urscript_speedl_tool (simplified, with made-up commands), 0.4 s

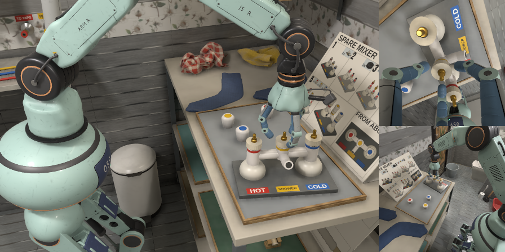R 212 502 710, 0 100 1, -75 0 -66, 51, tips 0 -33 146, 29 16 146, -29 17 147. Base. Camera 645, -3 54 84, 100 6 0

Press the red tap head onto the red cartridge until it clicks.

speedl(in_tool([-0.081, -0.082, -0.105, 0.00, 0.00, 0.00]), a=5)
rq_move(162)
set_thumb([0.000, 0.000, 0.000])
set_index([0.000, 0.000, 0.000])
set_middle([-0.002, 0.001, 0.000])
set_base([0.000, 0.000, 0.000])
